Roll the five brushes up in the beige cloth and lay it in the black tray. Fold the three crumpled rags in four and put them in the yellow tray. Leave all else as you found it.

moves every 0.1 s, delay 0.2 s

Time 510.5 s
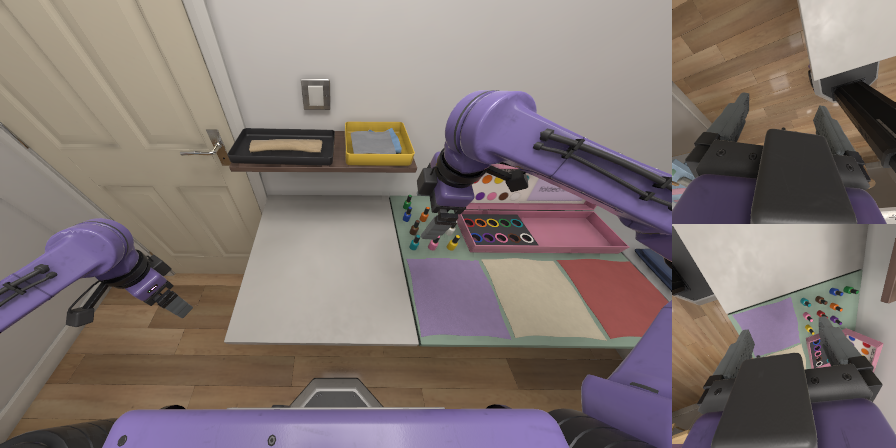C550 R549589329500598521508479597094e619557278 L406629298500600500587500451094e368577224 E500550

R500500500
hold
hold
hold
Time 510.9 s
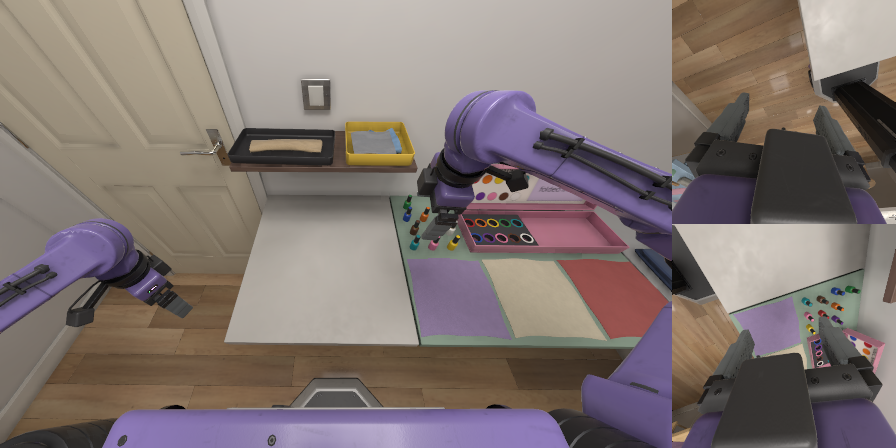C550 R549589329500598521508479598094e619557278 L406629298500600500587500451094e368577224 E500550

hold
hold
hold
hold
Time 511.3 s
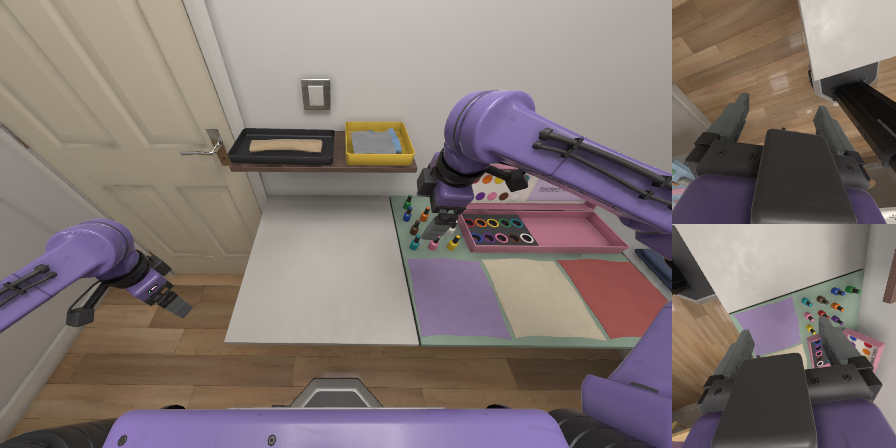C550 R549589329500598521508480598094e619557278 L406629298500600500587500451094e368577223 E500550

done
